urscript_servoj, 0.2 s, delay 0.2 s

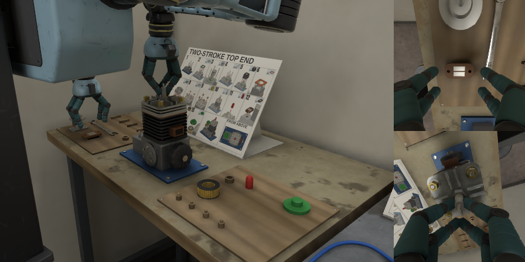R joints 78 11 -86 102 -103 89 119, 378 62 205, 4 8 -100, -87 49 1, 6, tips 18 -11 130, 19 11 131, -19 4 130, -19 -4 130. L joints 90 80 -124 115 -106 59 28, 359 360 62, 0 0 -100, 98 -21 0, 64, tips 18 40 131, 19 -40 131, -19 -40 131, -19 40 131. Torso joints 841. Base. Camera -278 -561 412, 74 57 -34, 61 -79 0
servoj([1.3648, 0.1988, -1.5008, 1.7865, -1.8041, 1.5561, 2.0854]) # right
rq_move(242) # right
set_thumb([0.018, -0.011, 0.130]) # right
set_index([0.019, 0.011, 0.131]) # right
set_middle([-0.019, 0.004, 0.130]) # right
set_ring([-0.019, -0.004, 0.130]) # right
servoj([1.5681, 1.3950, -2.1701, 2.0092, -1.8569, 1.0293, 0.4855]) # left
rq_move(109) # left
set_thumb([0.018, 0.040, 0.131]) # left
set_index([0.019, -0.040, 0.131]) # left
set_middle([-0.019, -0.040, 0.131]) # left
set_ring([-0.019, 0.040, 0.131]) # left
set_torso([0.841])
set_base([0.000, 0.000, 0.0000])

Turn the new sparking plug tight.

servoj([1.3604, 0.2005, -1.4960, 1.7913, -1.8161, 1.5678, 2.2176]) # right
rq_move(255) # right
set_thumb([0.020, 0.022, 0.107]) # right
set_index([0.018, -0.036, 0.086]) # right
set_middle([-0.019, -0.038, 0.087]) # right
set_ring([-0.019, 0.038, 0.087]) # right
servoj([1.5683, 1.3960, -2.1701, 2.0109, -1.8581, 1.0297, 0.4866]) # left
set_base([0.000, 0.000, -0.0001])
